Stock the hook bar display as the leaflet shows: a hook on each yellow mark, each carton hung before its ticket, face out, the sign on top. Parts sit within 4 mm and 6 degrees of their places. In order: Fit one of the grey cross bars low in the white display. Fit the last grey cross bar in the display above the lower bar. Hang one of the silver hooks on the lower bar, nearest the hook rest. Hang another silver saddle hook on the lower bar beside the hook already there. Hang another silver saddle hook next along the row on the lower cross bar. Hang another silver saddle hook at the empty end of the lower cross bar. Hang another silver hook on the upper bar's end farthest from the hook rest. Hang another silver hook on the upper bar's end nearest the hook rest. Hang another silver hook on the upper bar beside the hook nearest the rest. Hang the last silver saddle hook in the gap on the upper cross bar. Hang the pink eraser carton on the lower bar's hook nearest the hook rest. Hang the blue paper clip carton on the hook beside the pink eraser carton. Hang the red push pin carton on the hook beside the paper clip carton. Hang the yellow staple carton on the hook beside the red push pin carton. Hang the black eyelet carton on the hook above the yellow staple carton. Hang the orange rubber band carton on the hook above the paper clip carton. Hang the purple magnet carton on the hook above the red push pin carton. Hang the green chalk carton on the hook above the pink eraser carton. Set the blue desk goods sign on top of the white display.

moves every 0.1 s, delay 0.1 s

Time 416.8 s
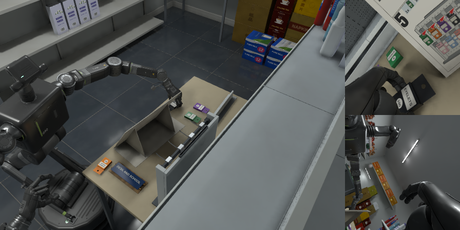C544 R386725388564535568481421558063t515508624i524586625m507586625r490540566l478539559e294744365 L504809592511599510429500570047t515486624i524424625m507424626r490460565l479461559e409743607

Li499508499m500507498r500500497
Lt500489499r500500497l501499498
Lr500500497l500500498
Lr500500497l500500498
hold
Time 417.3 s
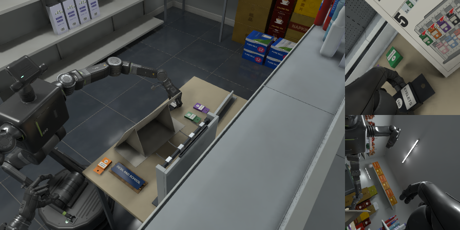C544 R386725388564535568481421558063t515508624i524586625m507586625r490540566l478539559e294744365 L504809592511599511429500570045t515485624i523425625m506425625r490460560l479460555e409743607

Lm500506499r500499497l500499498
hold
hold
L500490501500501500500r499499499l500499498
L500481502499502498500
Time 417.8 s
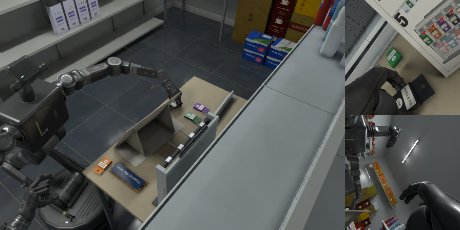C544 R386725388564535568481421558063t515508624i524586625m507586625r490540566l478539559e294744365 L504809592511599511429500570045t515485624i523425625m506425625r491459557l479459552e409743607

L501476503496504494500
L500481503493505490500t500488499i500506500r500498499
L499482502490507487500
L499480501488507486500
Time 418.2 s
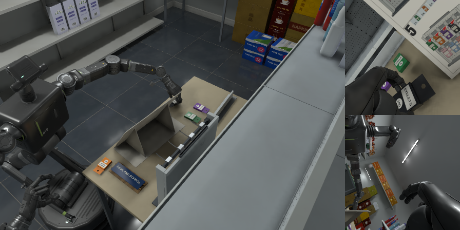C544 R386725388564535568481421558063t515508624i524586625m507586625r490540566l478539559e294744365 L505801593520598503433511574045t515485624i524425625m506425625r490458556l478459551e406742609

L498478497486507487500
L496476494485506488500
L494474490484505488500
L492472487484504489500
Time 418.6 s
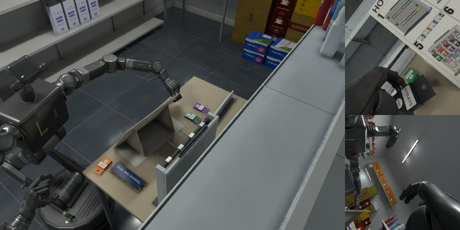C544 R386725388564535568481421558063t515508624i524586625m507586625r490540566l478539559e294744365 L504792591537591483444536575045t515485625i524425626m506425625r490457556l478459551e401742613

L491472484483504490500
L490470481482504491500
L489469478481504492500
L488468475481503493500
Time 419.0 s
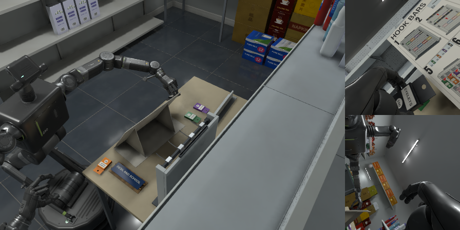C544 R386725388564535568481421558063t515508624i524586625m507586625r490540566l478539559e294744365 L501781583547579460455560566045t515485625i524425626m506425625r490457556l478459551e396740617

L487467472481502494500
L486466470481502495500
L486465467481502496500
L485465466480501496500
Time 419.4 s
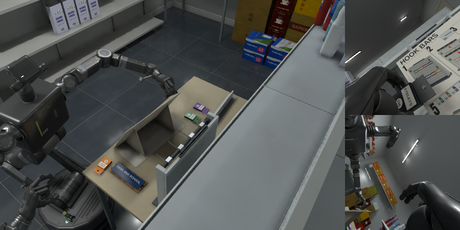C544 R386725388564535568481421558063t515508624i524586625m507586625r490540566l478539559e294744365 L496767571551562441462578549045t515485625i524425626m506425625r490457556l478459551e392737620

L485465464480501497500
L486465463480501499500
L486464460480501500500
L486464459481500500500
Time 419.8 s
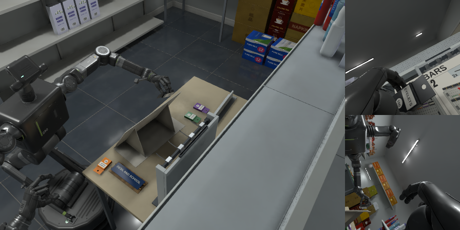C544 R386725388564535568481421558063t515508624i524586625m507586625r490540566l478539559e294744365 L490753556552543426465590527045t514485625i524425626m506425625r490457556l478459551e390733621

L486465458481500501500
L487466458481500501500
L488468459482500502500
L490468459483500503500
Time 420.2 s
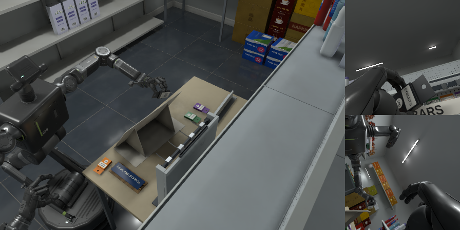C544 R386725388564535568481421558063t515508624i524586625m507586625r490540566l478539559e294744365 L485739539551523417464593503045t514485625i524426626m506425625r490457556l478459551e390734621

L492470460484500504500e515517490
L493472460484500504500
L496475461485501505500
L499477461485501506500
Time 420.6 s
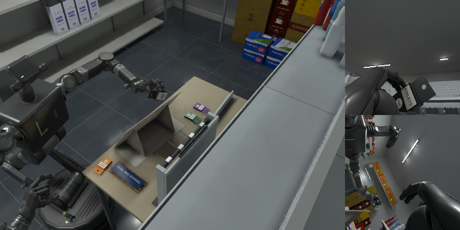C544 R386725388564535568481421558063t515508624i524586625m507586625r490540566l478539559e294744365 L482727523550507414459590483045t514485625i524426626m506425625r490457556l478459551e396741617

L504478460484501507500
L509482461485501508500
L514487468487502508500t502487499i499506499m500505499
L516493478491503508500
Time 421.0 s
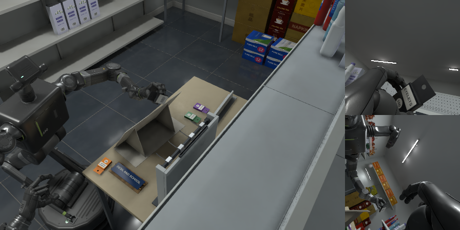C544 R386725388564535568481421558063t515508624i524586625m507586625r490540566l478539559e294744365 L484718507548494413450580467045t514485625i524426626m506425625r490457556l478459551e406753606

L512498489495502505500
L505499497
hold
hold
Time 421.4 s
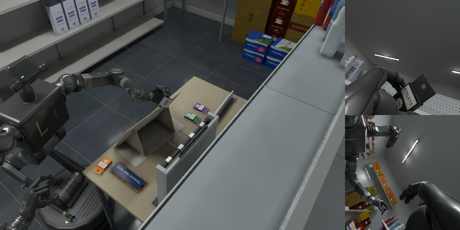C544 R386725388564535568481421558063t515508624i524586625m507586625r490540566l478539559e294744365 L488717502547492412444574463045t515485625i523425626m506425626r490457556l478459551e412757599

hold
hold
L500500502
hold
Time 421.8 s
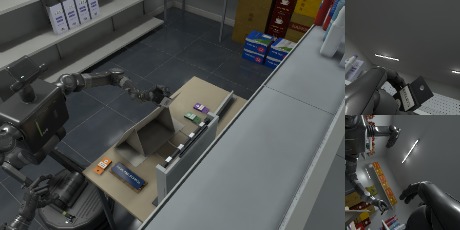C544 R386725388564535568481421558063t515508624i524586625m507586625r490540566l478539559e294744365 L488717503547492412444575463045t515485625i523425626m507425626r490457556l478459551e412757599

hold
hold
L499498501
R499495501 L498494501t500488498
R498488501e500493501 L498487502e498493499
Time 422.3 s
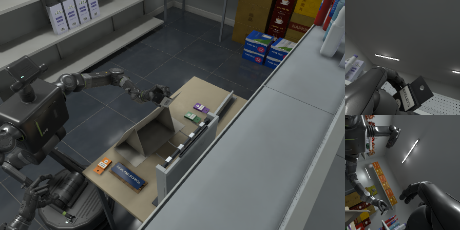C544 R386725388564535569481421558063t515508624i524586625m507586625r490540566l478539559e294744365 L488717503547492412444575463045t515485625i523425626m507425626r490457556l478459551e411757599

R498480502e501486502 L498480502499500500500e496488497
R498473502e502481502 L498473502499500499500e496483495
R498470501500500499500e503481502 L498471501e497482495
R499471501e504481502 L499471500e498481495
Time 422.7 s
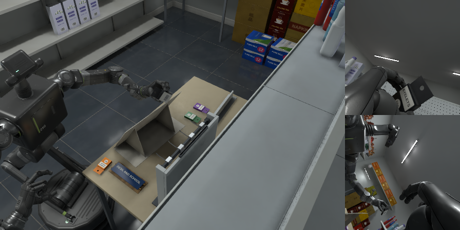C544 R386717388564535569481421558063t515508624i524586625m507586625r490540566l478539559e295739366 L487709503547491412445575463045t515485624i523425626m507425626r490457556l478459551e410753598

R500475500e503480502 L500475500e497481496
R501476501e502479502 L501476500e497480497
R500476501e502479502 L500477501e497480497
R500476501e501478502 L500477501e497480497
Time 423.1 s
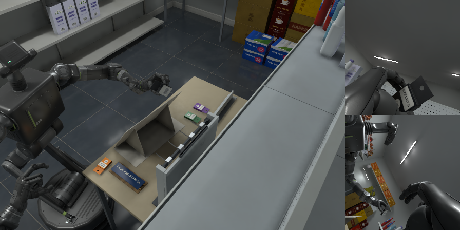C544 R386707388564535569480421558063t515508624i524586625m507586625r490540566l478539559e296731367 L487698503547491412445575463045t515485624i523425626m507425626r490457556l478459551e409745597

R500477500e501478502 L500478501e497480497
R500477501e502478501 L500477500e498480497
R500478501500500501500e501479501 L500478501500500501500e498481497
R500478501e501479501 L500479501e498482497
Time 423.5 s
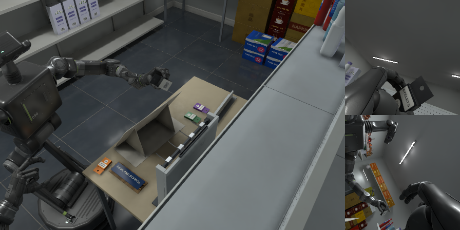C544 R386697388564535569480421558063t515508624i524586625m507586625r490540566l478539559e296723367 L487689503547491412445575463045t515485624i523425626m507425626r490457556l478459551e408737595

R500479500e501479501 L500479501e498482497
R500481500e501480501 L500482500e498484497
R500487501e500484501 L500487501e497488497
R500494501 L500494501e498496497
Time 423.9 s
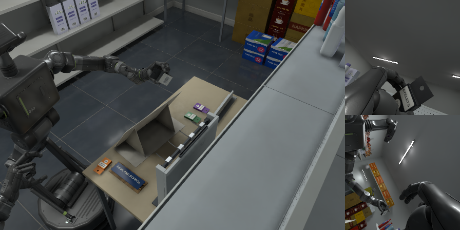C544 R386690388564535569481421558063t515508624i524586625m507586625r490540566l478539559e297714368 L488682503547491412444574463045t515485624i523425626m507425626r490457556l478459551e408730594

hold
hold
hold
hold
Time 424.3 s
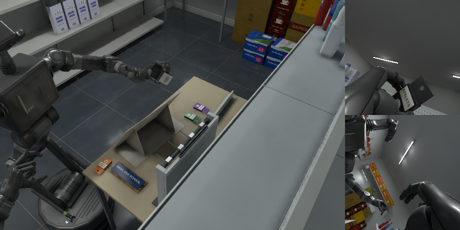C544 R386690388564535569481421558063t515508624i524586625m507586625r490540566l478539559e297713368 L488682503547491412444574463045t515485624i523425626m507425626r490457556l478459551e407729594

L500500499
L504509491499502504500
L508520481498503509500
L507529472497502514500
L502533466496500517500
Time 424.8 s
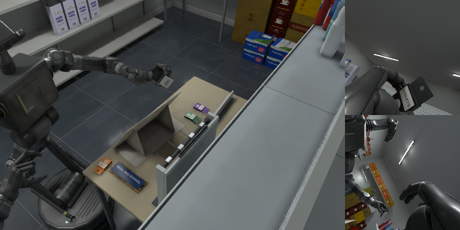C544 R386689388564535569481421558063t515508624i524586625m507586625r490540566l478539559e297712368 L489685499545493411439571463045t515485624i523425626m507425626r490457556l478459551e408730591

L497536463495497519500
L492537461495494520500
L489537461495493520500
L487537460496492519500
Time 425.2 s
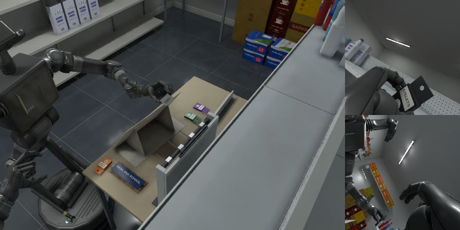C544 R386689388564535569481421558063t515508624i524586625m507586625r490540566l478539559e297712368 L489700485549498413426551457045t515485624i523425626m507425626r490457556l478459551e412732582

L485538460496491518500
L484538460495490518500
L483540460495490517500
L483540460495489516500
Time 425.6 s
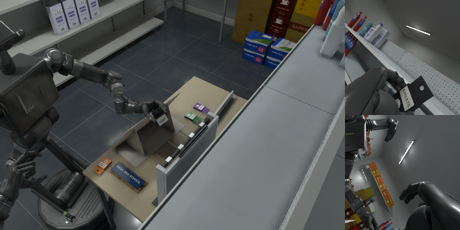C544 R386689388564535569481421558063t515508624i524586625m507586625r490540566l478539559e297712368 L484716469559507419421528445045t515485624i523425626m507425626r490457556l478459551e413740565

L484541461495489514500
L484541461494488512500e484515443
L485543463495488509500e482511445
L486543464495488507500e479507445
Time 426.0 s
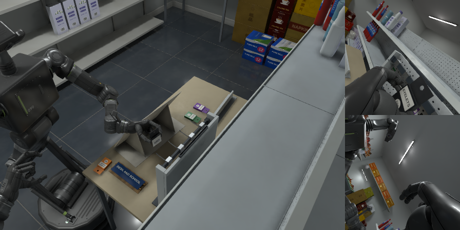C544 R386689388564535569481421558063t515508624i524586625m507586625r490540566l478539559e297712368 L479733453568514428427508433045t515485624i523425626m507425626r490457556l478459551e407749543

L489537470496489504500e480503452
L491529477498491502500e487497462
L495517488499495500500e494496478
Le499497491
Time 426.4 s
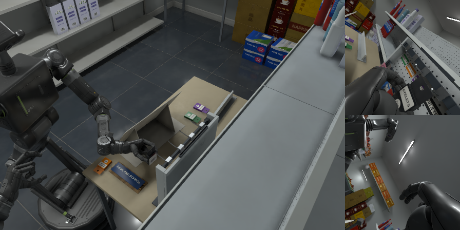C544 R386690388564535569481421558063t515508624i524586625m507586625r490540566l478539559e297712368 L474749440577515438437500422045t515485624i523425626m507425626r490457556l478459551e400750524

hold
L500499502500500501500
hold
L499498501
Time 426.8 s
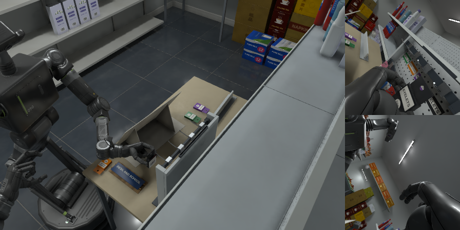C544 R386689388564535569481421558063t515508624i524586625m507586625r490540566l478539559e297712368 L474750439578515439439500421045t515485624i523425626m507425626r490457556l478459551e400749522

hold
hold
L504493500499499499500e506492496
L508487498498498497500e511485492
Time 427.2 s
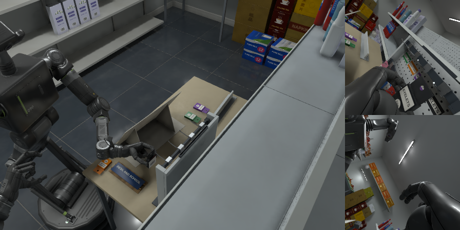C544 R386689388564535569481421558063t515508624i524586625m507586625r490540566l478539559e297712368 L474750439578516439439500421045t515485624i523425626m507425626r490457556l478459551e400749522

L510484496497497497500e513481490
L510488495498498498500e511481490
L509492495e508484490
L508496496499500499500e506487491
